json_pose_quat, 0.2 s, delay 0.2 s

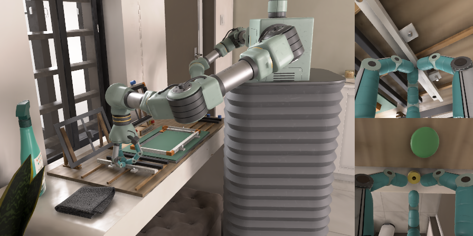R 338 -478 17, 4 12 -99, 65 -76 -7, 24, tips 0 -20 133, 18 10 133, -18 10 133. L 552 244 36, 0 0 -100, 36 93 0, 4, tips 0 14 133, 7 -5 131, -5 -5 132. Base. Camera 277 1267 504, 9 -96 -28, -100 -8 -3
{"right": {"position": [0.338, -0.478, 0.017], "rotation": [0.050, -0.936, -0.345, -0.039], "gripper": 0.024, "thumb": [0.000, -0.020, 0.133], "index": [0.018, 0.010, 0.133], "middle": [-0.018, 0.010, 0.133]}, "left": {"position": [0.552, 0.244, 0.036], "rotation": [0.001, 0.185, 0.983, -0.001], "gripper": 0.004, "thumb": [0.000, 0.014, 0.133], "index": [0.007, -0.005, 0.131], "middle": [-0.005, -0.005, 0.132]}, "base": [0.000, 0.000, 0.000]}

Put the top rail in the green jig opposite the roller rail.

{"right": {"rotation": [0.050, -0.937, -0.344, -0.039], "thumb": [0.000, -0.020, 0.132], "index": [0.017, 0.010, 0.132]}, "left": {"position": [0.544, 0.184, 0.073], "rotation": [0.000, 0.321, 0.947, -0.001], "gripper": 0.000, "thumb": [0.000, 0.005, 0.126], "index": [-0.003, 0.002, 0.123], "middle": [0.004, 0.004, 0.123]}}
